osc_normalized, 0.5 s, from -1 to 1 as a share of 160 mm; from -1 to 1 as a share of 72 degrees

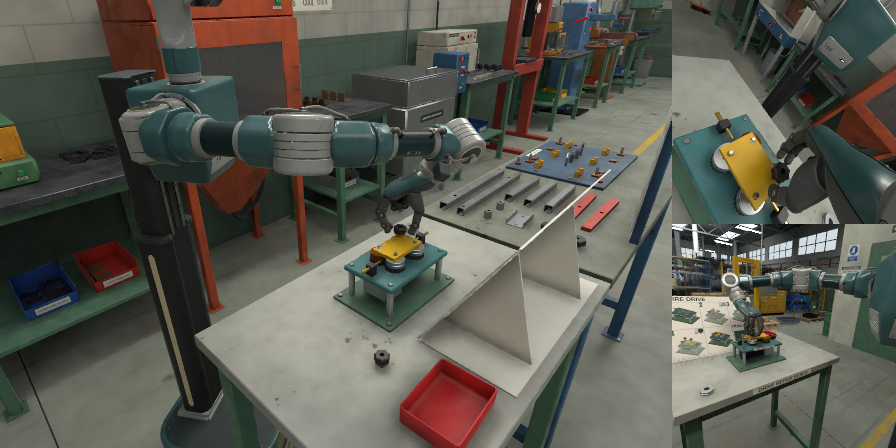R 541 -59 140, -1 0 -100, -99 16 1, 36, tips 15 20 125, 24 71 126, 7 71 125, -10 42 58, -22 41 52. Base. Camera 585 -860 566, -20 86 -46, 98 21 -3

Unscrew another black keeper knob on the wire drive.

[-0.001, 0.003, 0.005, -0.012, 0.008, -0.830, 0.23, -0.002, 0.006, 0.000, 0.000, 0.000, 0.000, 0.000, 0.000, 0.000, 0.001, -0.004, 0.029, 0.006, -0.011, 0.026, 0.000, 0.000, 0.000]
